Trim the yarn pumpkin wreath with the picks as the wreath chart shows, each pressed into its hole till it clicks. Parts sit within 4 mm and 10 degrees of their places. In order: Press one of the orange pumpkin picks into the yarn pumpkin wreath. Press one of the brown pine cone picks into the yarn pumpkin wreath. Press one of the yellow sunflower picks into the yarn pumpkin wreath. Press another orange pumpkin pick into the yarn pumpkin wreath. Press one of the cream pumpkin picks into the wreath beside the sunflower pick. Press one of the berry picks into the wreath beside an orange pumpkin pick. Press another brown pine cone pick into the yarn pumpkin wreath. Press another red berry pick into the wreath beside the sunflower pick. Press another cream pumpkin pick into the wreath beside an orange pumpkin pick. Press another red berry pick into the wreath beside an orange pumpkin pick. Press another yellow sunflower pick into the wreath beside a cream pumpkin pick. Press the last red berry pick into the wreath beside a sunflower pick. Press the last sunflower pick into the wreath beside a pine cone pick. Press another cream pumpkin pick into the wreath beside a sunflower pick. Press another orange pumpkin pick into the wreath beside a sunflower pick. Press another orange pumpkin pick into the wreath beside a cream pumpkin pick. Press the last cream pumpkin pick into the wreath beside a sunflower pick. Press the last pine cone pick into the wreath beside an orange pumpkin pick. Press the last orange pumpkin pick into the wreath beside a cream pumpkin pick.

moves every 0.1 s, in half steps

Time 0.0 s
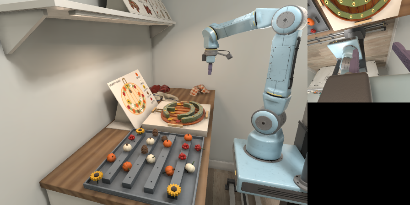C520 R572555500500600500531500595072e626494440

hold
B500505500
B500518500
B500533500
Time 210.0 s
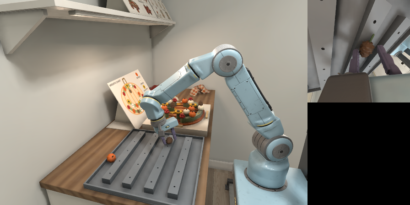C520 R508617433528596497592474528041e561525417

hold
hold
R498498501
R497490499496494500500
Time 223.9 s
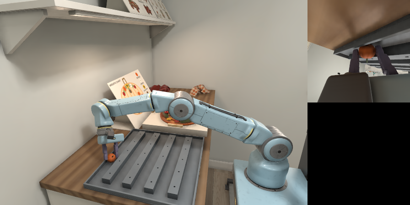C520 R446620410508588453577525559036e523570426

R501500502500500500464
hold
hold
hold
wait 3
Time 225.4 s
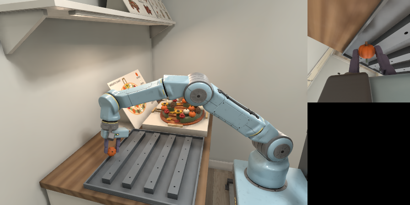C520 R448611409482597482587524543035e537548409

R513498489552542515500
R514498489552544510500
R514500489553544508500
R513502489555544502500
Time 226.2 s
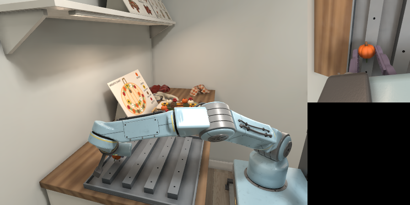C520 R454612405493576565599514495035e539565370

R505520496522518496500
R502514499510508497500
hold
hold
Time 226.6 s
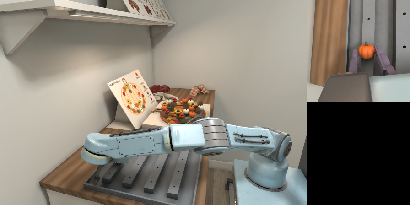C520 R454615405500569573598513488035e536573368

hold
R500502500499500498510
R500500500499500498508
R500500500500500500500
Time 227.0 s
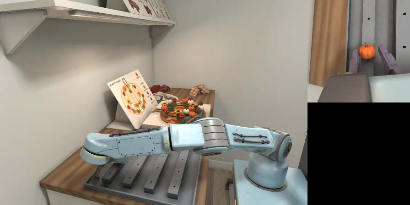C520 R454615405501569572599512488043e535573368

hold
hold
R498498501
R495498503496502502500
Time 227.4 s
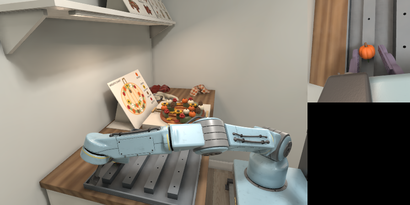C520 R454614405500569572599512488043e535573368

R495502503474504506500
R499506503449506509500
R502506504436508511500
R498508501434506510500
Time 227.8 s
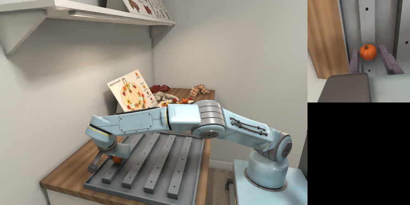C520 R454616405498591542597512478043e535563377

R499506498434504510500
R499506498435504512500
R499504498435504512500
R500502496435502512500e506462573
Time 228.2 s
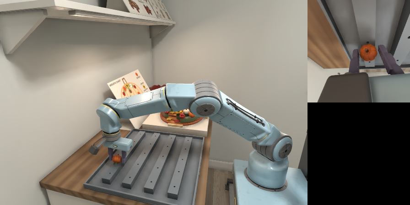C520 R453617405491599494595507470043e537552393

R501500497433502513500
R501500497433500513500
R501502497434500514500
R500500496438500515500
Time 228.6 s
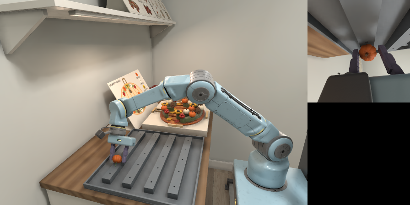C520 R454617404481584448594501467043e538547410

R501500497462498509500
R501500502486498503500
hold
R500502500500500500500
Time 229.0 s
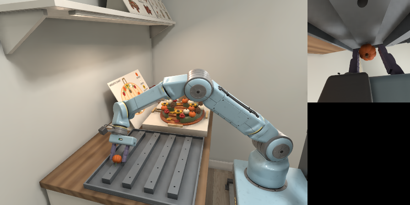C520 R454616404480576439595499468043e537547416

hold
hold
R500500500500500500460
R500500500500500500460
R500500500500500500460
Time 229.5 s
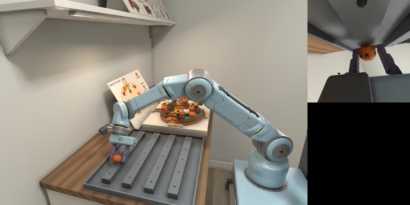C520 R454616404480577439595499468037e537547416

R500500500500500500463
hold
hold
hold
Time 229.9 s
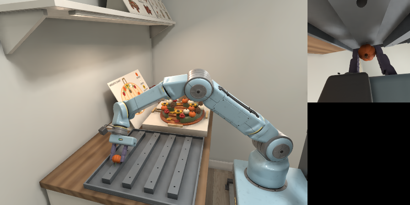C520 R454616404480577439595499468035e537547416

hold
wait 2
R502472504
R507444510504500498500
R523428529510502497500
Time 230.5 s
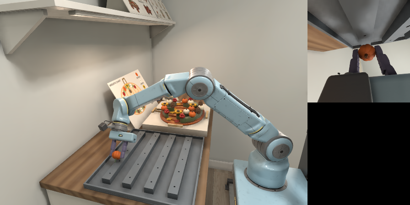C520 R454612404480577439595499468035e539544416

R540430550518504496500
R560436573522506494500
R572444589523506493500
R576458597523506493500
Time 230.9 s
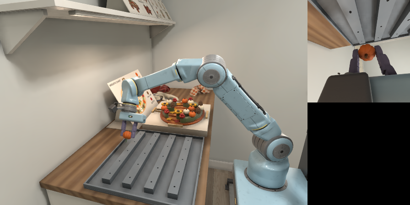C520 R466596419481586453593501464035e551533418

R580466601523506493500
R582472600521504492500
R581476603521504492500
R584482604522504494500
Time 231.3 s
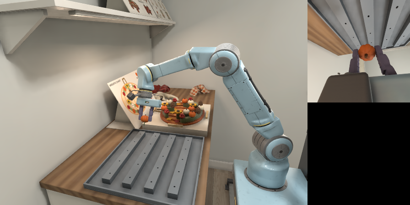C520 R481590439483592466592503462035e563525421

R584484604522504494500e543476510
R584488604519504493500
R584492604519504493500
R585494606521506492500
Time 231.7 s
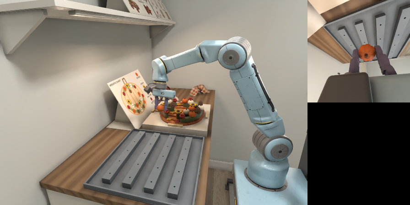C520 R499587461486597481591506459035e572520425

R584494604521504492500
R584498604521504492500
R585500606521504492500
R584502604521504492500
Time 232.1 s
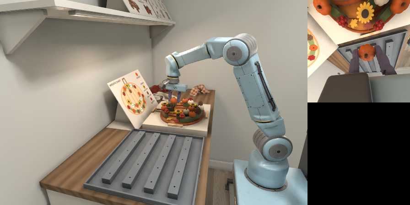C520 R520586487491600498590508457035e578518429

R581504603519504493500
R583508602521504492500
R583512602521504492500
R582514600521504492500
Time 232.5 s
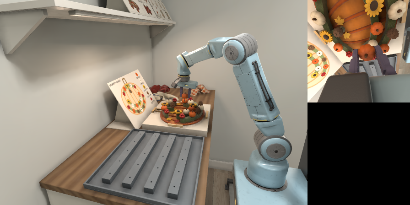C520 R538588510496599513589509456035e580518435

R580518601522504491500
R574524593522504491500
R567528583521504492500
R556532569519504493500
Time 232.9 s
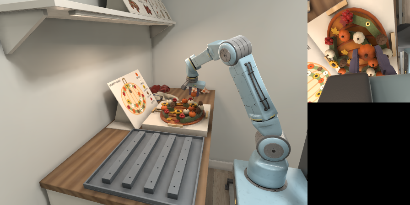C520 R553592528502596527589511455035e578520442

R541534553517502494500
R525536532513502496500
R513538518509502496500
R505524506
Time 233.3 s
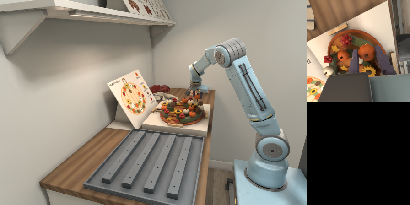C520 R561600539507592538588512455035e575523446

hold
hold
hold
R496504502
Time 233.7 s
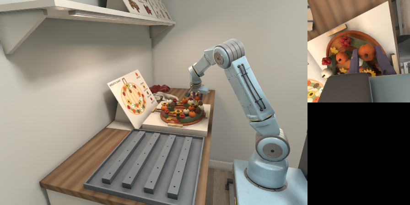C520 R561601539507592538588512455035e574523446

R495508504
R495510504
R498510501
R500510500
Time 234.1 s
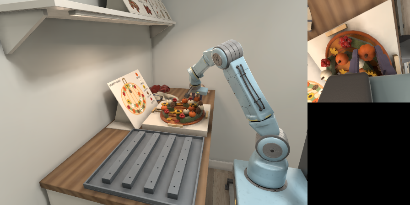C520 R560603540507592538588512455035e573524447

R500510500
R500508500
hold
hold
hold
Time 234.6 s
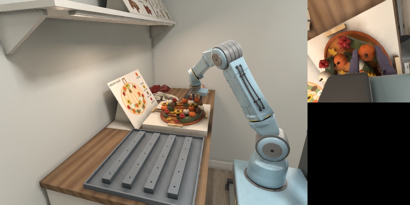C520 R561605540507592538588512455035e573524447

R500512500
R500522500
R498524501
R497520499
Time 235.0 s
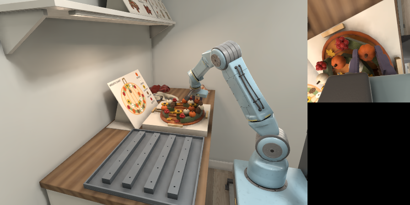C520 R561607540507592538588512455035e572525448

R497520499
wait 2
R497508499
R497496499
R497492499
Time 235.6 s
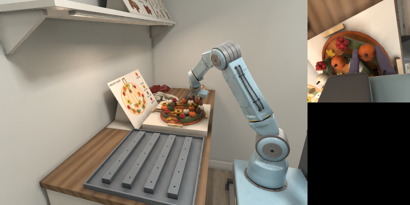C520 R561607540507592539588512455035e572525448

hold
hold
hold
R497498499498500501537
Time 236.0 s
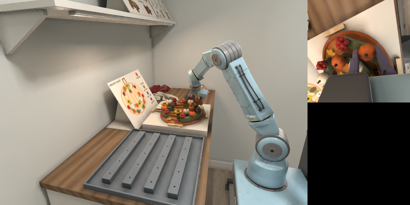C520 R561607540507592539588512455035e572525448

hold
hold
hold
hold
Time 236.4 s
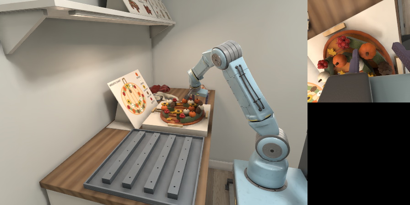C520 R560606539507592538588512455072e572525448

hold
R500488500
R502464499502500499500
R496440491498496501500
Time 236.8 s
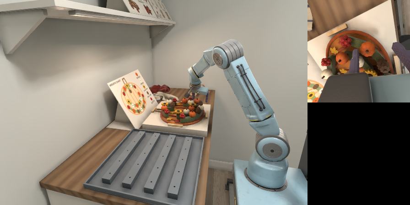C520 R560601539507592538589512455072e573524447

R486422476493488503500
R473418453488480503500
R461418428484472503500
R450424411481468502500
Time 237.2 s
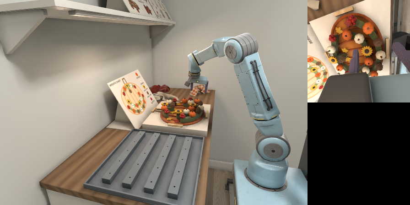C520 R554583527499595530595511470072e583518439

R447434401480468501500
R444444394479468499500
R442450390479468499500
R440456387479468499500
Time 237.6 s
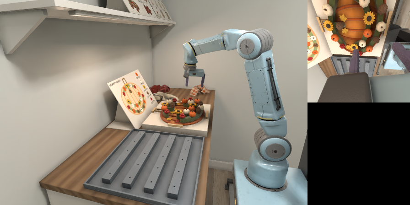C520 R543572507494598517599508489072e592513431

R440462385480466496500
R440468385479466494500
R443476388479466493500
R449484396480466492500
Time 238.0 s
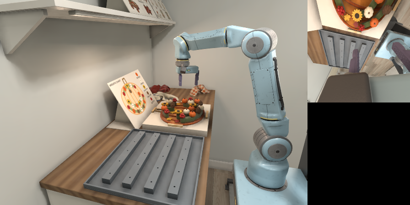C520 R530564479497600499599503516072e594513427

R455492406483468493500
R463502424485472492500
R473514440485474492500
R483516461488482495500
